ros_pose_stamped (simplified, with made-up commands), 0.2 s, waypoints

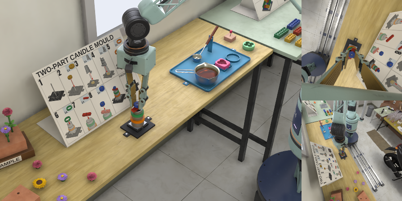R 824 234 133, 0 0 -100, 92 -39 0, 25. Camera 658 1598 1253, 6 -77 -63, -100 -9 0
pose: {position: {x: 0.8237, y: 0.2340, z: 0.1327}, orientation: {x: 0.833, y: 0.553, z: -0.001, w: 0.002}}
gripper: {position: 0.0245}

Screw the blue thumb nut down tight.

pose: {position: {x: 0.8241, y: 0.2351, z: 0.1334}, orientation: {x: 0.834, y: 0.552, z: -0.001, w: 0.001}}
gripper: {position: 0.0322}
